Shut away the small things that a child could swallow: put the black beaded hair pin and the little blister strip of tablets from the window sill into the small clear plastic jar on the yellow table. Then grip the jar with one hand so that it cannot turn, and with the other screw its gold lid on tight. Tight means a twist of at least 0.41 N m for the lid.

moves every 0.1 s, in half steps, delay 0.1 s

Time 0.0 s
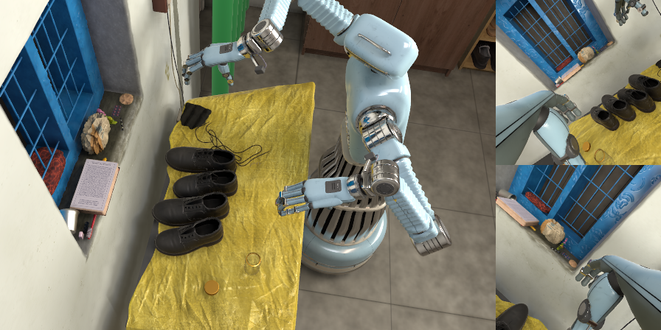C557 R489778502500600500400500504108t516523626i525655627m507655627r489656622l472656603e551738573 L558787402500600500600500496108t516477626i525345627m507345627r489344622l472344603e645796386

hold
E490493
E464477
E432457
E406441
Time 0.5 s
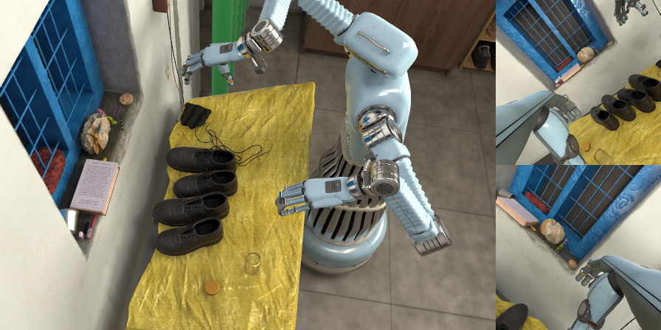C557 R489778502500600500400500504108t516523626i525655627m507655627r489656622l472656603e551738573 L558787402500600500600500496108t516477626i525345627m507345627r489344622l472344603e645796386

E397435
E410443
E440462
hold
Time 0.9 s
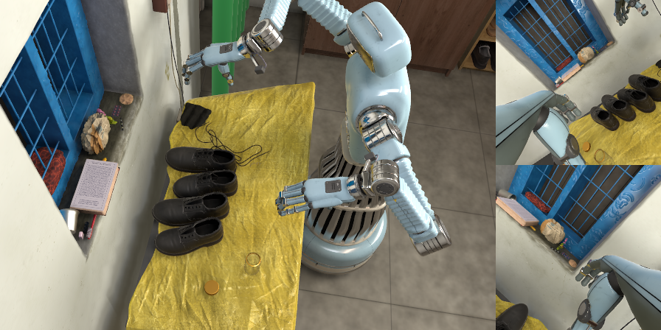C557 R489778502500600500400500504108t516523626i525655627m507655627r489656622l472656603e551738573 L558787402500600500600500496108t516477626i525345627m507345627r489344622l472344603e645796386

R500500500
hold
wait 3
R502498501 L501498502
R502496501
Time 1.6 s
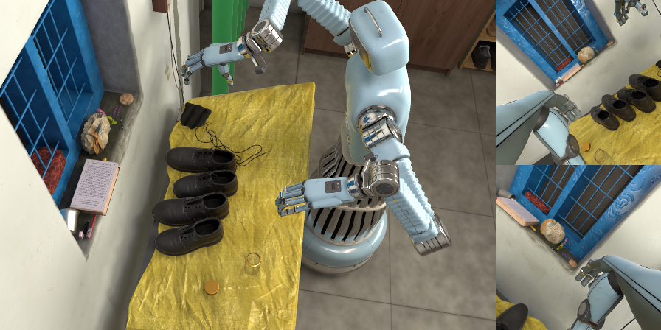C557 R488778502500600500400500504108t516523626i525655627m507655627r489656622l472656603e551738573 L558787402500600500600500496108t516477626i525345627m507345627r489344622l472344603e645796386

Re500506500 L502496501e492504498
Re498514499 Le487510496
Re496520499 Le483512495
Re496522499 Le481512495
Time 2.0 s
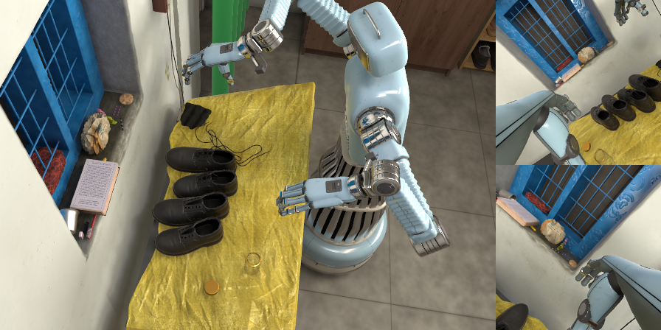C557 R489778502500600500400500504108t516523626i525655627m507655627r489656622l472656603e551739573 L559787402500600500600500496108t516477626i525345627m507345627r489344622l472344603e643797386

Re496524499 Le478514496
Re494524498 Le478514496
Re494522498 L500500500e480512497
R502498501e497518497 Le484512498
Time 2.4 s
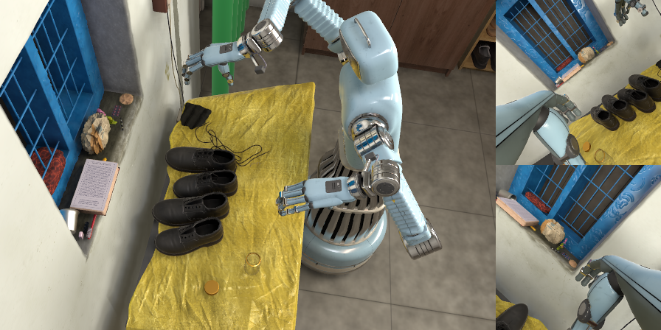C557 R488778502500600500400500504108t516523626i525655627m507655627r489656622l472656603e549744573 L558787402500600500600500496108t516477626i525345627m507345627r489344622l472344603e639800385

R502502501e496516499 L499502502
R500502500
hold
hold
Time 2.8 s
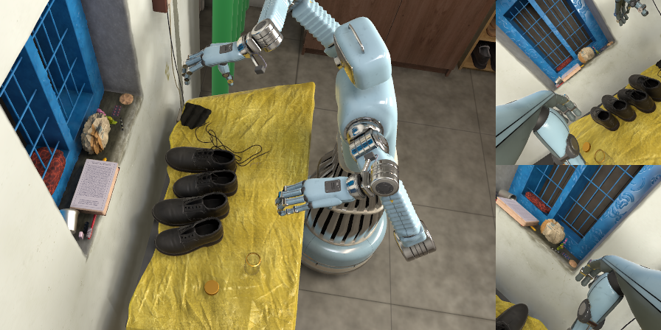C557 R488777502500600500400500504108t516523626i525655627m507655627r489656622l472656603e549748572 L558787403500600500600500496108t516477626i525345627m507345627r489344622l472344603e636801384

R499502502
hold
hold
R500500500
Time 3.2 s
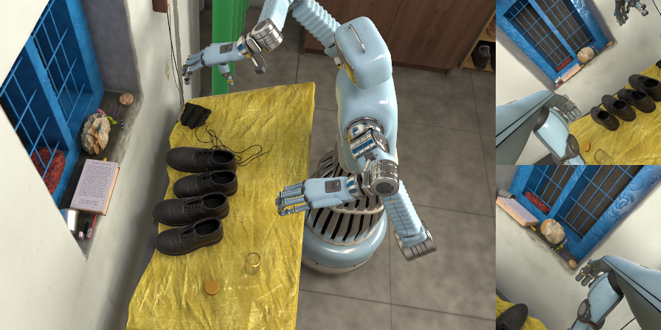C557 R489777502500600500400500504108t516523626i525655627m507655627r489656622l472656603e549747572 L558787403500600500600500496108t516477626i525345627m507345627r489344622l472344603e636801384

Rr500494502l500499501
Rr499469502l501482512
Ri501500500r500423483l506440514
Rr501418455l509412486
Rr501445452l506426451
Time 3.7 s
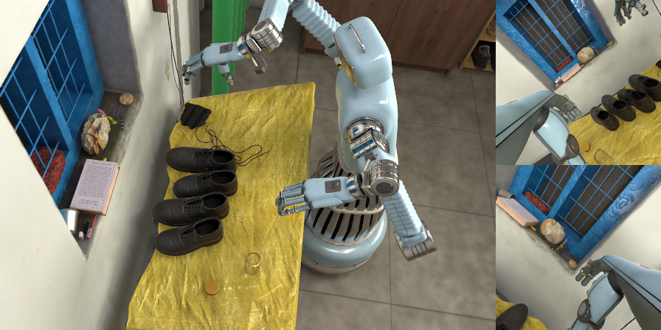C557 R489777502500600500400500504108t516523626i525655627m507655627r488620624l474634616e549747572 L558787403500600500600500496108t516477626i525345627m507345627r489344622l472344603e636801384

Rr501481465l503464447
Rr501496490l501493472
Rt500500499r501499497l501500491
Rt500499500r501499498l501501496
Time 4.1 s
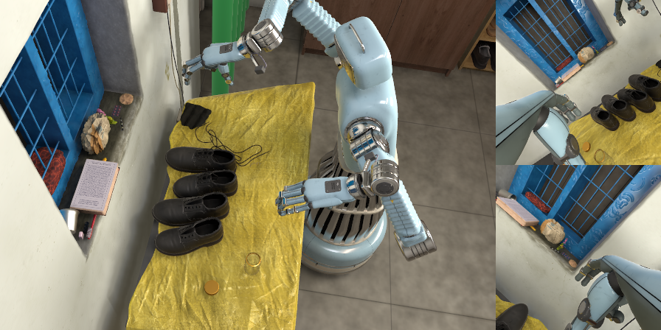C557 R489778502500600500400500504108t516522627i526655627m507655627r490564574l479560567e549747572 L558787403500600500600500496108t516477626i525345627m507345627r489344622l472344603e636801384

Rt500500499
R498500499t500507501i500489500m500489500r500499498
R490502497499498502500t500513503i500488500m500488500
R477504492499496504500t500520501i500488500m500488500
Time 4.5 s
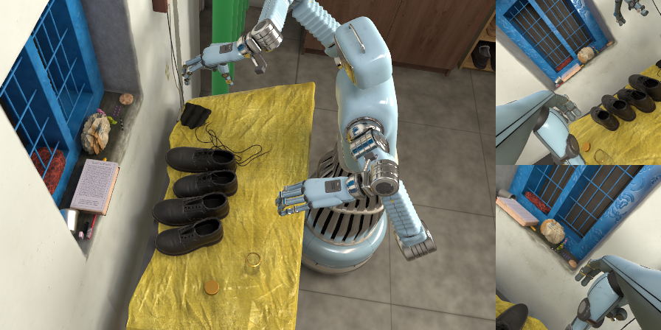C557 R488778502500600500400500504108t516523627i526653628m507653627r491563572l479561563e549748572 L558787403500600500600500496108t516477626i525345627m507345627r489344622l472344603e636801384

R465506486500492506500i500488500m500488500
R450510480499490510500i500489500m500489500
R433512473498486514500t500502499i500495500m500495500
R421514470498484516500i500497500m500496500
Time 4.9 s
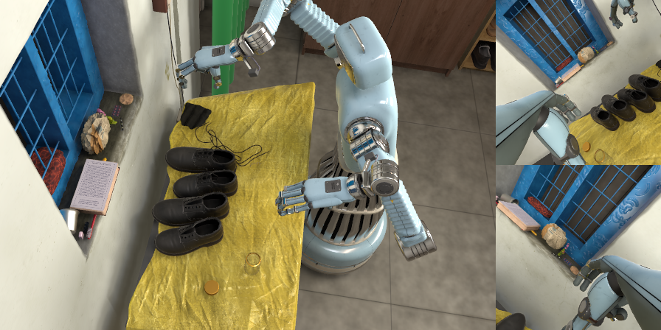C557 R481779499496600500400496499077t516542629i526636627m506636627r490563572l479561563e546750570 L558787403500600500600500496108t516477626i525345627m507345627r489344622l472344603e636801384

R416514468498484516500t500503498i500498500
R416516466498484516500t500504500
R418516467497484518500t500502500i500498500m500498500r500500499l501500499
R425514471497484518500t500502500i500499500m501500500l501500500
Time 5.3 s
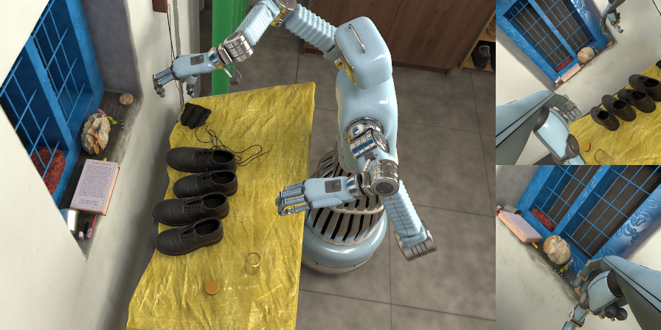C557 R462782491486599498402486487072t516544628i526632627m506632627r490563572l479561563e541757565 L558787403500600500600500496108t516477626i525345627m507345627r489344622l472344603e636801384

R438510476498486514500i500501500
R453508483497490510500i500501500m500501500
R468504487498494508500
R483502493
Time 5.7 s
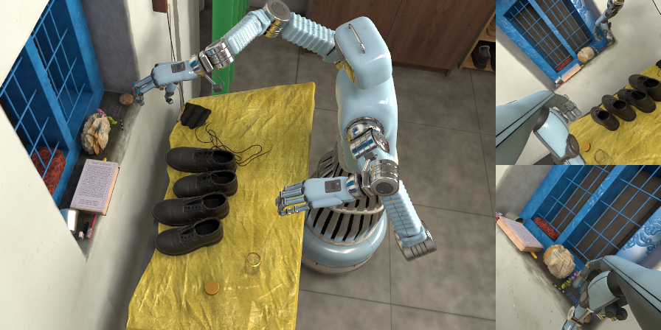C557 R448785486477597495405477477070t516546628i526632627m507632627r491563572l480561563e537763559 L558787403500600500600500496108t516477626i525345627m507345627r489344622l472344603e636801384

R494500498499500504500
hold
hold
hold
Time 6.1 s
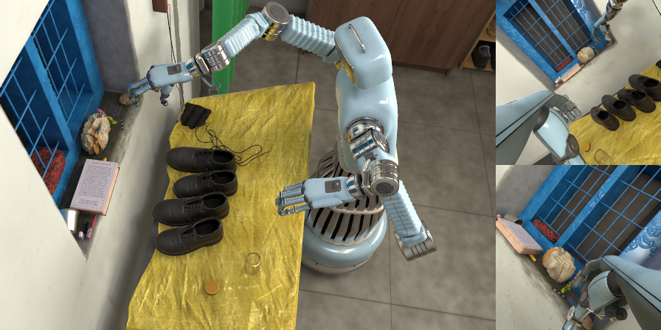C557 R446785485475597494406474477070t516546628i526632627m507632627r491563572l480561563e537764558 L558787403500600500600500496108t516477626i525345627m507345627r489344622l472344603e636801384

hold
R491510495498500506500
R478524490497500512500
R466540482495500517500
R458548480494500523500
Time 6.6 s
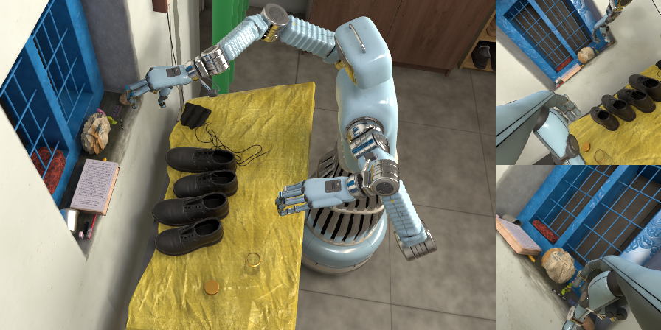C557 R443787484471595493407470477070t516546628i526632627m507632627r491563572l480561563e536766557 L558787403500600500600500496108t516477626i525345627m507345627r489344622l472344603e636801384

R458550478494500523500
R462550481494500521500
R475542487496500515500
R490534493498500508500
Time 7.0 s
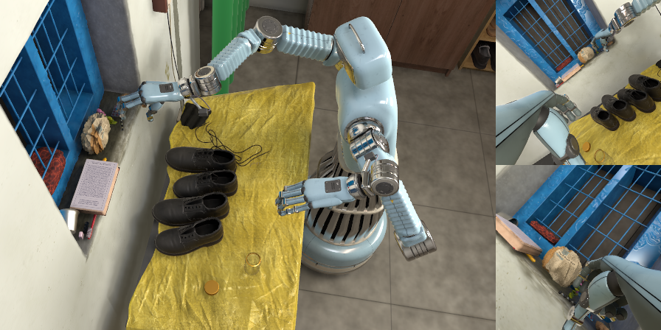C557 R433798479456589489413455479070t516546628i526632627m507633627r491563572l480561563e533777553 L558787403500600500600500496108t516477626i525345627m507345627r489344622l472344603e636801384

R498522499
R502516501
R506510500
R510504501
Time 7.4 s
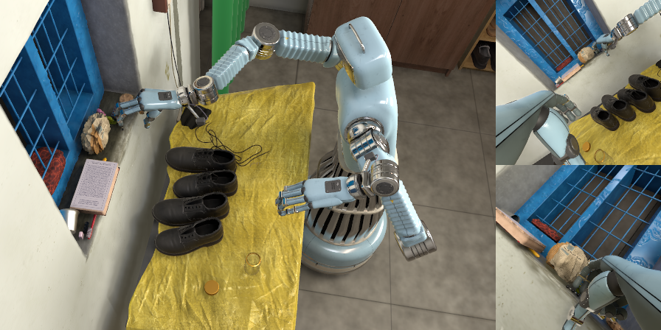C557 R432803478453588488415452479070t516546628i526632627m507633627r491563572l480561563e532781552 L558787403500600500600500496108t516477626i525345627m507345627r489344622l472344603e636801384

R515502500m500499500
R513500499
R507496498500500500500
R501492498m500498501
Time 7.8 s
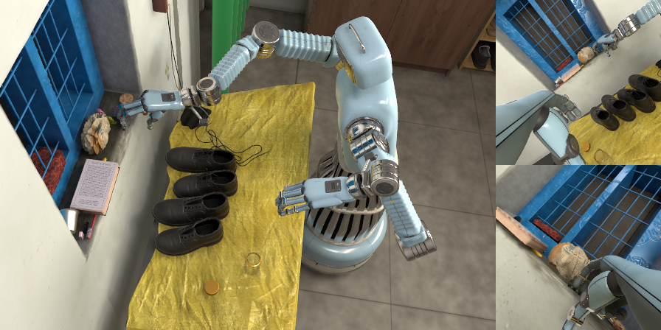C557 R434804478453587488415452479071t516546628i526633627m507633627r491563572l480561563e532781554 L558787403500600500600500496108t516477626i525345627m507345627r489344622l472344603e636801384

R492494498m500499500
R486500498
R490510497
R498514499
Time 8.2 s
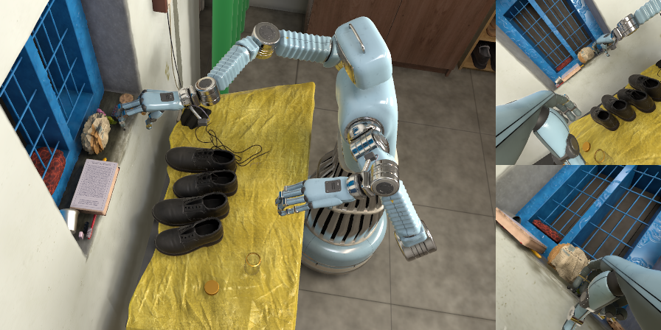C557 R433803477453588488415452479070t516546628i526633627m507632627r491563572l480561563e532781552 L558787403500600500600500496108t516477626i525345627m507345627r489344622l472344603e636801384

R505510504500494500500
R509508507500488500500i500499500
R512506508500480500500
R512506510501476498500m500498501
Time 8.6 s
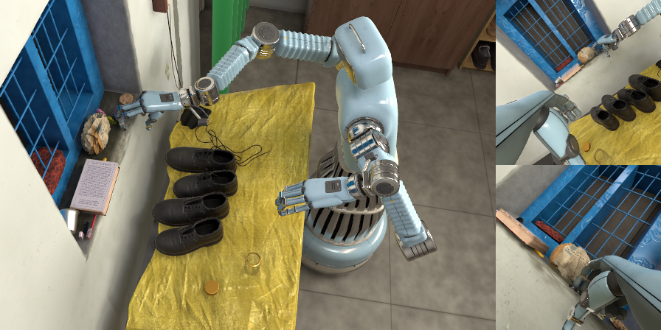C557 R433804477453587486416451476071t516546628i526634627m507634627r491563572l480561563e532782555 L558787403500600500600500496108t516477626i525345627m507345627r489344622l472344603e636801384

R510506509501480498500i500498500
R509506505501488498500i500497500
R506506502i500497501m500497501
hold
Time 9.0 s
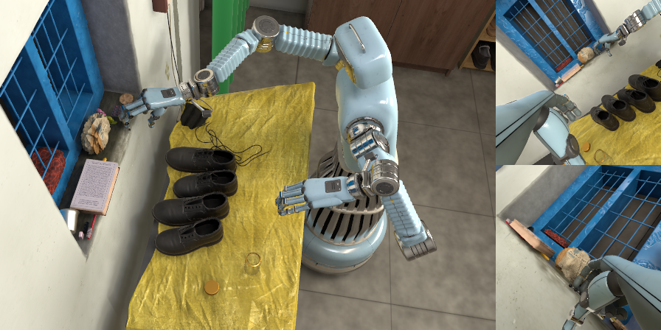C557 R435804479455587480420450465071t516546628i526633627m507634627r491563572l480561563e532782562 L558787403500600500600500496108t516477626i525345627m507345627r489344622l472344603e636801384

hold
hold
Ri499498500
Rm501497501
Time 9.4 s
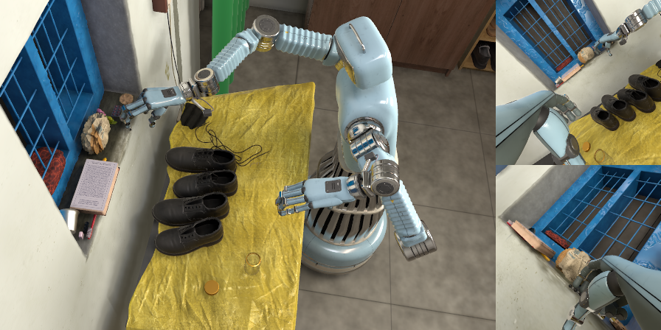C557 R436804479455587480421450464070t516546628i526632628m507633627r491563572l480561563e532782562 L558787403500600500600500496108t516477626i525345627m507345627r489344622l472344603e636801384

hold
hold
L500500500
hold
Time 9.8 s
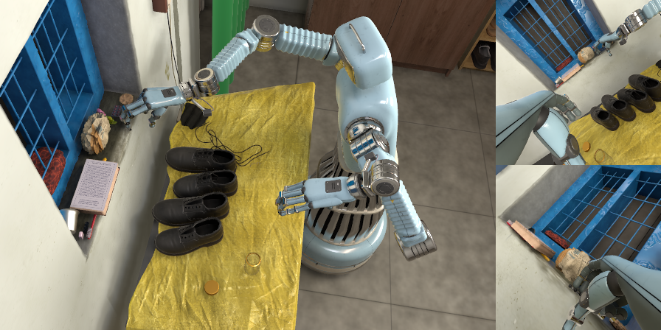C557 R436804479455587480421450464070t516546628i525632627m507633628r491563572l480561563e532782562 L558787403500600500600500496108t516477626i525345627m507345627r489344622l472344603e636801384

Rm500497500
hold
hold
Ri500499501
Rm499497501
hold
hold
Rm500497500
Ri501499500
hold
hold
Ri500499500
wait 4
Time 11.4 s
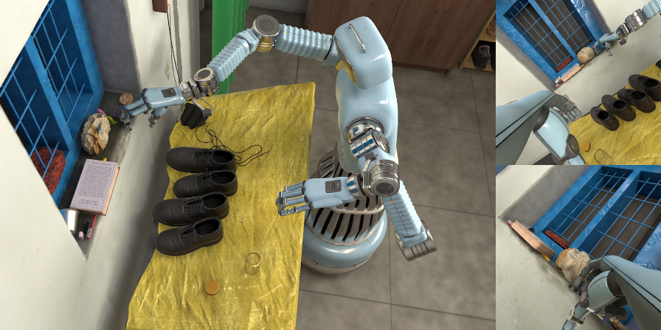C557 R436804479455587480421450464070t516546628i525632627m507633627r491563572l480561563e532782562 L558787402500600500600500496108t516477626i525345627m507345627r489344622l472344603e636801384

hold
hold
Rm500498500
Ri499500500
hold
hold
hold
hold
Ri501500500
hold
Rm499497501
Ri500499500
hold
Rm500497501
Ri500499501
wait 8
Ri500499500
hold
Rm501497500
hold
hold
hold
hold
Rm499497500
hold
hold
Rm500497501
hold
hold
hold
hold
R500500500i499500500
R500494500501498496500
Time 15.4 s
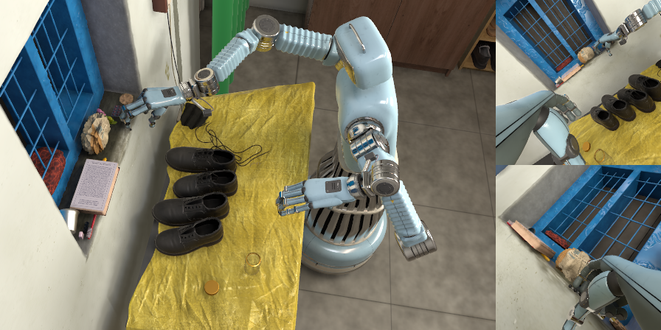C557 R436804479455587480421450464070t516546628i526632627m507632627r491563572l480561563e532782562 L558787402500600500600500496108t516477626i525345627m507345627r489344622l472344603e636801384

R498494499501496498500
R496494501500496500500i501500500
R494498500500496500500i501500500m500501500
R494504498500494500500m500502499
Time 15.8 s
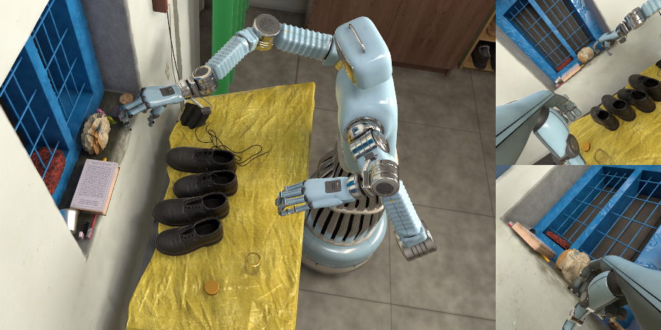C557 R435803479456587479421451462068t516546628i525632627m507630628r491563572l480561563e532780562 L558787402500600500600500496108t516477626i525345627m507345627r489344622l472344603e636801384

R498510499
R499512502m500502500
R501508502m500501500
R503502503
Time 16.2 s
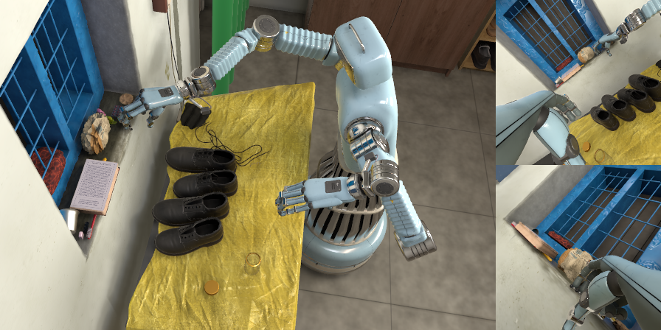C557 R435805478457587478422451460070t516546628i526632627m507632627r491563572l480561563e532781562 L558787402500600500600500496108t516477626i525345627m507345627r489344622l472344603e636801384

R509500505
R513500506
R509498507
hold
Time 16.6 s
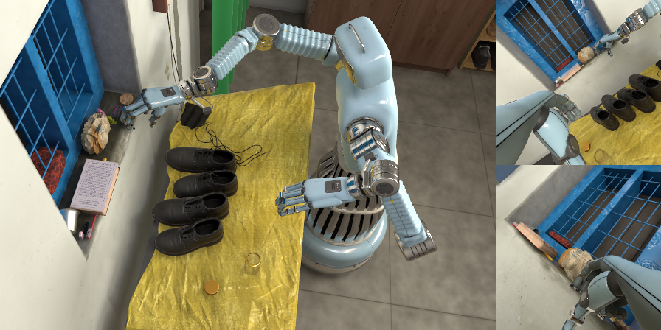C557 R436805479457587478422451460070t516546628i526632627m507633627r491563572l480561563e532782564 L558787402500600500600500496108t516477626i525345627m507345627r489344622l472344603e636801384

R500494500
R497490497
R495490496t500502500i500498500m500498500r500500499l500500499
R495496496t500505500i500495500m500495500r500499500l501500500
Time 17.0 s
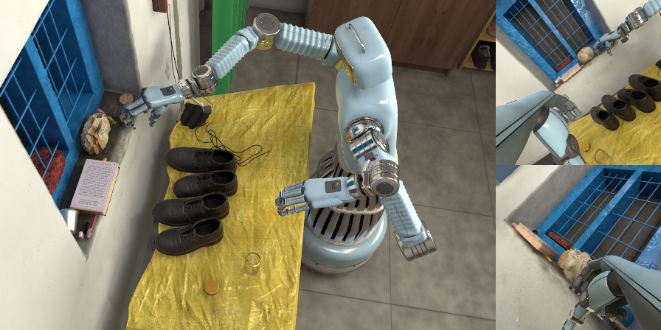C557 R436804479457587478422451460070t516546628i526632627m507633627r491563572l480561563e532781564 L558787402500600500600500496108t516477626i525345627m507345627r489344622l472344603e636801384

R497498497t500505500m500495500r499500500
R497496497501500498500t500501500i500499500m500499500r499500500
R497496495t500504500i500498500m500498500r500500498l500500498
R497496495t500505500i500495500m500495500r501500500l501500500
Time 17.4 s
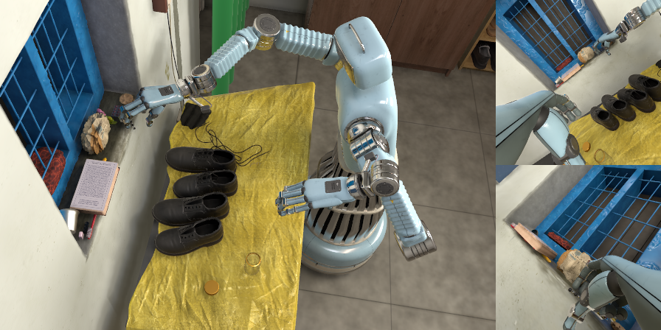C557 R435803478457588478422452460061t516550628i526628627m507628627r490563572l479561562e532780562 L558787402500600500600500496108t516477626i525345627m507345627r489344622l472344603e636801384

R497496497i500495500m500495500l501500501
R497496497t500505500i500495500m500495500r500500501
R497496495t500504500i500495500m500495500
R495496496t500504499i500495500m500495500
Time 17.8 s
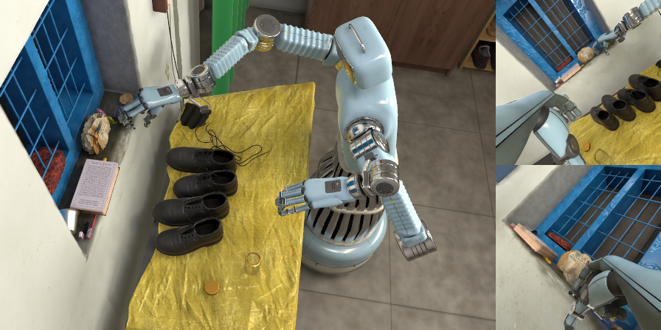C557 R434803477458588478422452460050t516556628i526622627m507623627r491563572l480561563e532779560 L558787402500600500600500496108t516477626i525345627m507345627r489344622l472344603e636801384

R495496496t500504499i500495500m500495500
R497496497t500504499i500495500m500495500
R497496497t500505499i500495500m500495500
R497494497t500505499i500495500m500495500
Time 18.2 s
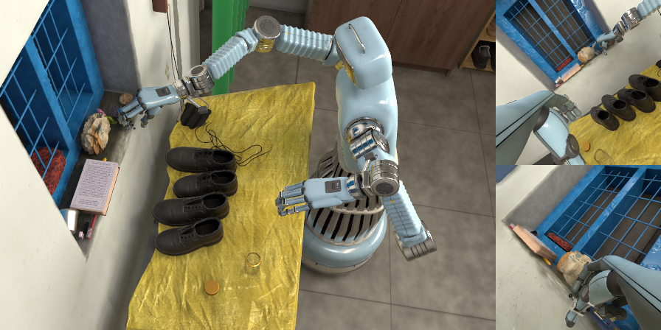C557 R433802476458588478422452460038t517562627i526616627m507617627r491563572l480561563e532779558 L558787402500600500600500496108t516477626i525345627m507345627r489344622l472344603e636801384

R497496495501500498500t500505499i500495500m500495500
R497496495t500501500i500499500m500499500
R497496497t500503500i500498500m500498500r500500498l500500498
R497496497t499502502i500496500m500495500r499500500l501500500
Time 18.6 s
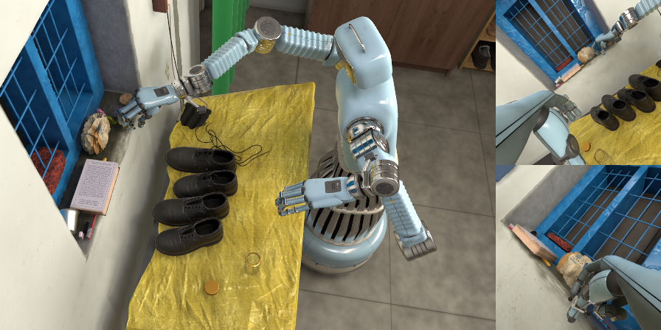C557 R432801475458588478421453460028t517567626i526611627m507612627r491563572l480561563e532778556 L558787402500600500600500496108t516477626i525345627m507345627r489344622l472344603e636801384

R498498499t499504501i500499500m500499500
R500502500t500502500i500498500m500498500r500500499l501500500
Rt500501501i500495500m500495500r500501500l500500501
Rt500504499i500495500m500495500
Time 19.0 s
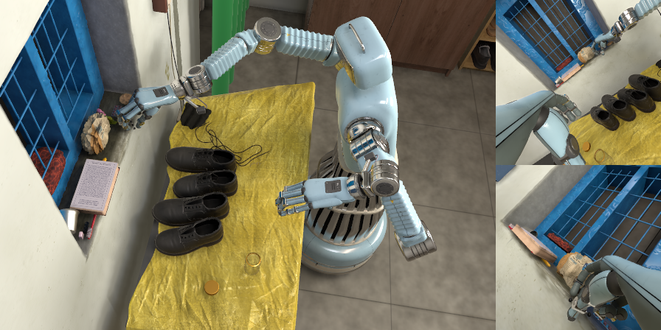C557 R432801475458588478421453460022t516571627i526609627m507610627r490563571l480561562e532778555 L558787402500600500600500496108t516477626i525345627m507345627r489344622l472344603e636801384

Rt500503499i500495500m500495500
Rt500506499i500495500m500495500l501500500
Rt500501499i500495500m500495500
Rt500501500i500495500m500495500
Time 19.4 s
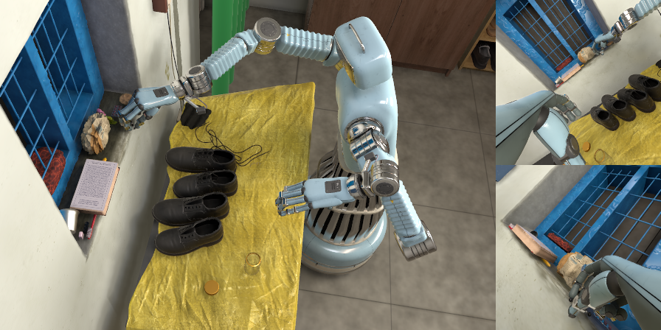C557 R432801475458588478421453460010t516576627i526602627m507602627r490563572l479561563e532778555 L558787402500600500600500496108t516477626i525345627m507345627r489344622l472344603e636801384

Rt500503499i500499500m500500499
Rt500507498m500500499r500500499l501500499
Rt501509497i499499499m500499499r500499496l501500496
Rt501508498i499497499m500497500
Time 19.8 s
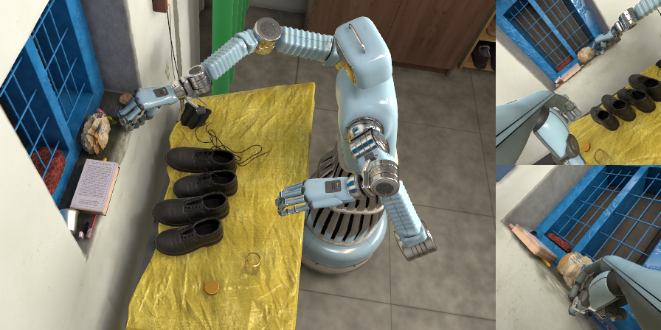C557 R432801475458588478421453460006t516578626i526601627m507602627r491563572l480561562e532778555 L558787402500600500600500496108t516477626i525345627m507345627r489344622l472344603e636801384

Rr500500496l501500496
Rm500496499r500500496l501500497
Rr500500496l501500497
Rr500500496l500500497
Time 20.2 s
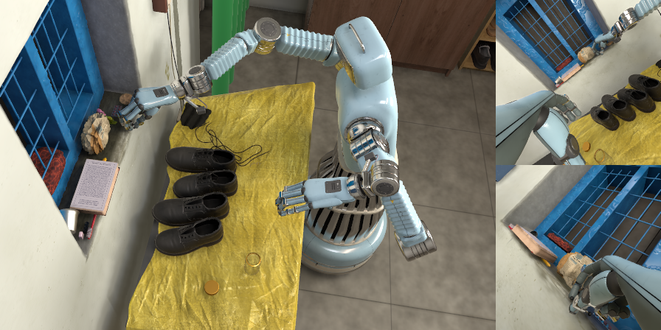C557 R432801475458588478421453460005t516580626i526601627m507601627r491562566l480561558e532778555 L558787402500600500600500496108t516477626i525345627m507345627r489344622l472344603e636801384

Rt500505498r499500496l500500497
hold
R500500500r499500496l500500497
hold
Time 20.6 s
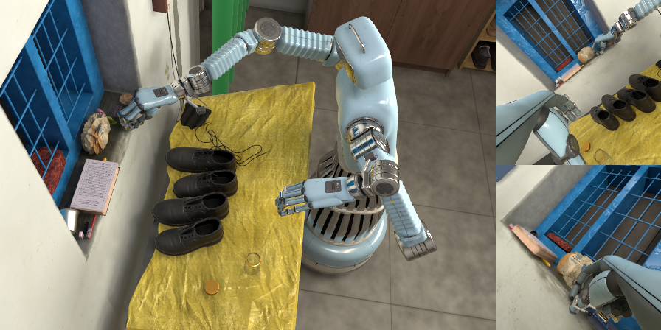C557 R432801475458588478421453460004t516580626i526601627m507601627r491562562l479561554e532778555 L558787402500600500600500496108t516477626i525345627m507345627r489344622l472344603e636801384

Rr500501497l500501497
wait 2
R500498500r499502499
R499494502
R499490502
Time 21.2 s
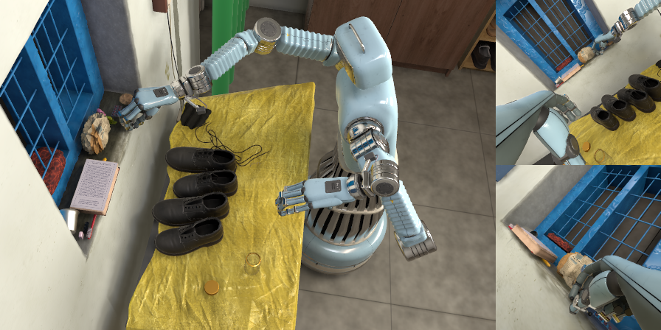C557 R432801475458588478421453460004t516580626i526601627m507601627r491563559l478562551e532778555 L558787402500600500600500496108t516477626i525345627m507345627r489344622l472344603e636801384

R502484501
R502478501
R499474502
R498474501
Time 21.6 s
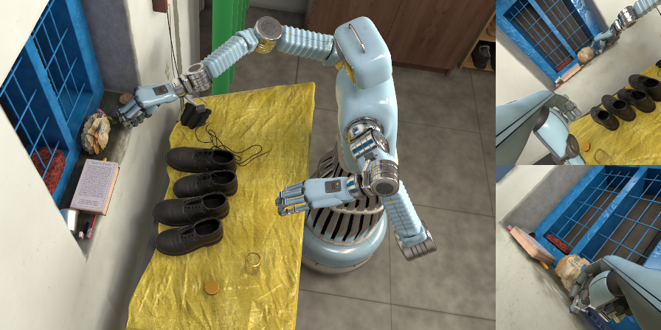C557 R432798475458588478421453460004t516580626i526601627m507601627r490564558l478562551e533776554 L558787402500600500600500496108t516477626i525345627m507345627r489344622l472344603e636801384

R498478499
R500486500
hold
hold
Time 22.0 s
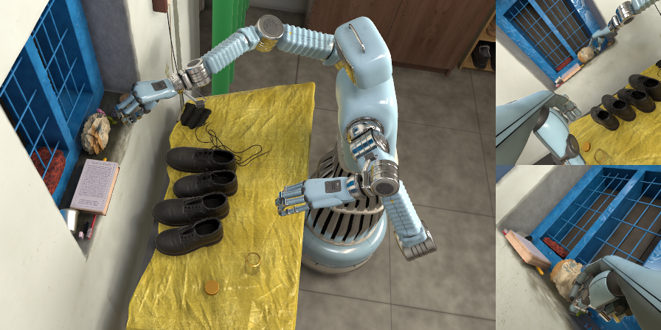C557 R431794475458588478421453460004t516580626i526601627m507601627r490564558l478562551e534773553 L558787402500600500600500496108t516477626i525345627m507345627r489344622l472344603e636801384

hold
R511498499
R521498498
R538496492499500498500
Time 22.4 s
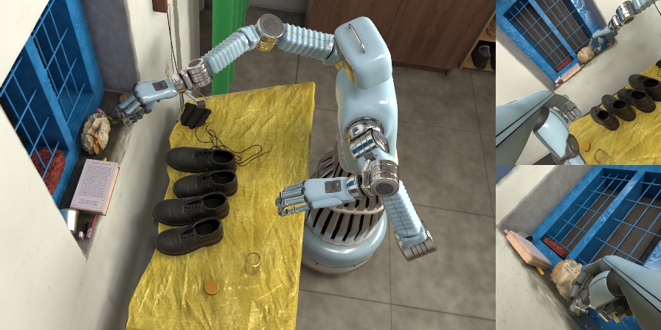C557 R433794474458588478421453460004t516580626i526601627m507601627r490564558l478562551e534773554 L558787402500600500600500496108t516477626i525345627m507345627r489344622l472344603e636801384

R550498485497498495500
R561502476492496492500
R570506464487494488500
R569512455483490481500
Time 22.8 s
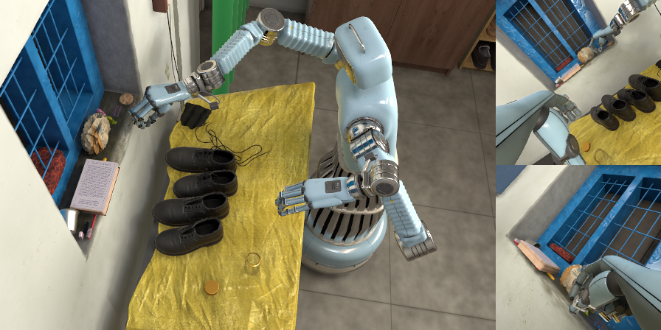C557 R444794470463589474420455461004t516580626i526601627m507601627r490564558l478562551e534772559 L558787402500600500600500496108t516477626i525345627m507345627r489344622l472344603e636801384

R565516446479488478500
R562518443478488475500
R560522440477488473500
R560522440477488473500
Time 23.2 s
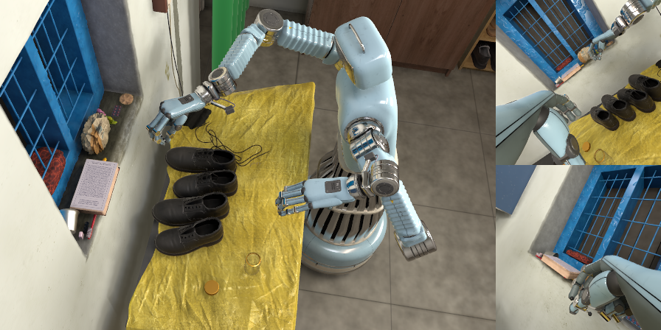C557 R459797458480588458416462461004t516580626i526601627m507601627r490564558l478562551e534774560 L558787402500600500600500496108t516477626i525345627m507345627r489344622l472344603e636801384

R560522440476488475500
R560522440476488475500
R560522440476486475500
R559522440476486475500
